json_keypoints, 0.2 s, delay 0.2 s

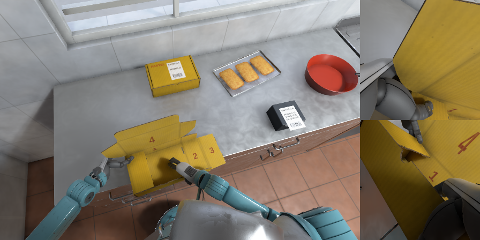R 315 -18 904, 16 16 -97, 83 51 22, 96, tips 15 -8 123, 21 106 124, 5 105 125. L 418 167 976, 9 -92 -37, -87 -25 42, 18, tips 19 -37 121, 21 -65 124, 4 -74 124. Base. Camera 147 39 1777, 43 -13 -89, -26 -97 1
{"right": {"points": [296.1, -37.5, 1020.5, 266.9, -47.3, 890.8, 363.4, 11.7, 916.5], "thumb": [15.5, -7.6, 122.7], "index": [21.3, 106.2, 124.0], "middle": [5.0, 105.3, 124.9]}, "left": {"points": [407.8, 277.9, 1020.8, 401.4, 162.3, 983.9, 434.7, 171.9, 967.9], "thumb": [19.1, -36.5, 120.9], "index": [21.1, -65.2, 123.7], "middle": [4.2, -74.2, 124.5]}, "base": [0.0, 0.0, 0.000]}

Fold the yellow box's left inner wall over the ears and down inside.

{"right": {"points": [299.6, -37.4, 1006.2, 267.1, -48.0, 880.0, 354.7, 5.0, 895.6], "thumb": [16.5, -7.6, 122.6], "index": [21.3, 105.7, 124.5], "middle": [3.5, 85.7, 127.5]}, "left": {"points": [391.9, 276.0, 1014.7, 376.9, 153.4, 978.8, 456.3, 188.1, 946.3], "thumb": [13.9, 1.2, 123.8], "index": [21.0, -88.0, 125.5], "middle": [4.4, -90.4, 125.6]}, "base": [0.0, 0.1, 0.000]}
